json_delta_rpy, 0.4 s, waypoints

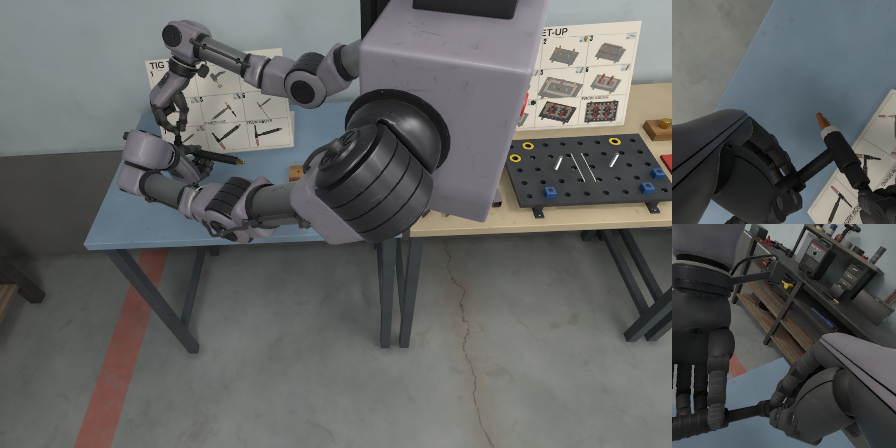R 685 -117 1122, -6 11 -99, 62 78 5, 0, tips 14 39 124, 21 55 125, 5 53 125, -11 40 59, -27 38 54. L 630 -94 1067, 5 -95 -30, -4 -30 95, 14, tips 16 -31 124, 22 -60 126, 5 -60 125, -12 -60 121, -30 -55 109. Base. Camera -70 531 1803, 29 -56 -78, -92 -38 -7

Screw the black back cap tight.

{"right": {"position": {"x": 1.1, "y": -0.4, "z": 0.7}, "rotation": {"roll": 2.0, "pitch": 10.7, "yaw": -25.1}, "thumb": {"thumb_x": 2.4, "thumb_y": 13.9, "thumb_z": -4.5}, "index": {"index_x": -1.0, "index_y": -7.6, "index_z": -2.9}, "middle": {"middle_x": 0.0, "middle_y": -6.2, "middle_z": -2.8}, "ring": {"ring_x": 0.0, "ring_y": 1.0, "ring_z": -2.0}, "little": {"little_x": -0.1, "little_y": 1.6, "little_z": -2.7}}, "left": {"position": {"x": -0.3, "y": 0.4, "z": 0.1}, "rotation": {"roll": 0.1, "pitch": 0.0, "yaw": 0.0}, "grip": 0.00, "thumb": {"thumb_x": 4.8, "thumb_y": -37.0, "thumb_z": -17.9}, "index": {"index_x": -2.0, "index_y": 24.0, "index_z": -11.0}, "middle": {"middle_x": 0.0, "middle_y": 11.9, "middle_z": -5.9}, "ring": {"ring_x": -1.0, "ring_y": 2.4, "ring_z": -0.8}, "little": {"little_x": -0.4, "little_y": 0.2, "little_z": 0.0}}}
